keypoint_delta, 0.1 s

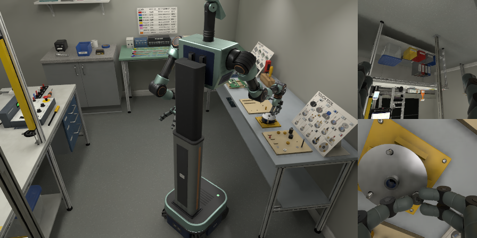R 731 1043 1689, 3 100 1, 76 -3 65, 7, tips 0 -14 129, 12 10 131, -12 10 131. L -103 1083 1639, -60 64 -47, 62 0 -79, 126, tips 0 75 145, 12 -74 147, -12 -74 147. Base. Camera 1964, 0 54 84, 100 1 0

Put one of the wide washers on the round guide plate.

R498507500510500506499500497t500504498i500497499m500498498 L500500500 B500500500
